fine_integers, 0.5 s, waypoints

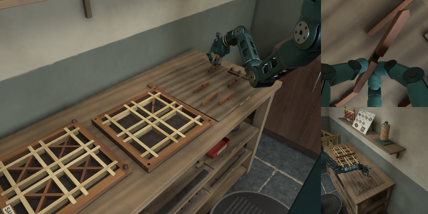R 584 -297 108, 30 -18 -94, -91 -36 -22, 6, tips 0 -18 152, 7 4 151, -7 4 152. Base. Camera -98 803 745, 57 -56 -60, -70 -71 0
58365,-29661,10843,-25126,17612,-5547,641,0,-1827,15235,671,388,15145,-735,424,15207,0,0,0

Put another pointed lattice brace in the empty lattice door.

63779,-26413,14188,-29444,8138,-11352,0,0,-1111,14928,159,38,14828,-267,101,14917,-1,0,-3
